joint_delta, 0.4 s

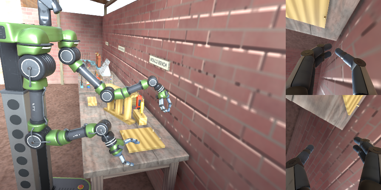R joints 3 -10 120 -11 -78 -48, 556 -220 114, 81 30 -50, 17 69 70, 104, tips 0 -61 145, 12 60 147, -12 60 147. L joints -3 40 79 0 -69 -136, 789 125 241, 25 -46 -85, 87 49 -1, 8, tips 0 13 146, 12 -12 147, -12 -12 147. Torso joints 588. Base. Camera 513 -1079 745, 7 95 -31, 100 -5 8

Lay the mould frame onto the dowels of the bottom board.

R500499501500500500501t500501501i500500500m500500500 L500499502500499500499t500500500i500500500m500500500 B499499614
